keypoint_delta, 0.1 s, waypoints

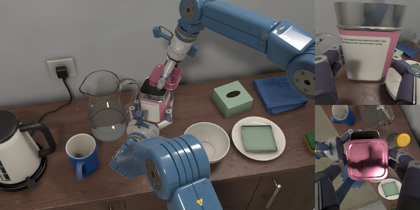R 26 726 716, -32 95 -3, 32 14 94, 81, tips 0 -49 145, 12 49 147, -12 49 147. L -6 849 696, 31 17 93, 95 -7 -30, 72, tips 0 46 145, 12 -44 146, -12 -44 147. Camera 1074, 0 77 64, 100 0 0

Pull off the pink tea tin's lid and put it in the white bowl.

R571517487503505523507499491t500538492i500469496m500469496 L500498500487501504515499495t500462490i500532494m500532494
